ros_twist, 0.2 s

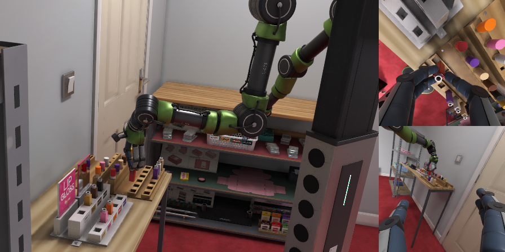R 469 -91 113, -3 100 2, 90 2 43, 126, tips 0 -75 146, 12 74 147, -12 74 147. L 324 537 104, 0 0 -100, 100 -5 0, 11, tips 0 13 145, 12 -14 147, -12 -15 147. Base. Camera -835 1248 705, 74 -60 -31, -61 -79 10

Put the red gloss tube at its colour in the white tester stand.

right_twist: {linear: {x: 0.000, y: 0.002, z: 0.000}, angular: {x: 0.00, y: 0.00, z: 0.00}}
right_gripper: {position: 0.126}
right_thumb: {thumb_x: 0.000, thumb_y: 0.000, thumb_z: 0.000}
right_index: {index_x: 0.000, index_y: 0.000, index_z: 0.000}
right_middle: {middle_x: 0.000, middle_y: 0.000, middle_z: 0.000}
left_twist: {linear: {x: -0.149, y: 0.190, z: 0.024}, angular: {x: 0.00, y: 0.01, z: 0.00}}
left_gripper: {position: 0.000}
left_thumb: {thumb_x: 0.000, thumb_y: 0.000, thumb_z: 0.000}
left_index: {index_x: 0.000, index_y: 0.000, index_z: 0.000}
left_middle: {middle_x: 0.000, middle_y: 0.000, middle_z: 0.000}
cmd_vel: {linear: {x: 0.000, y: 0.000}, angular: {z: 0.00}}
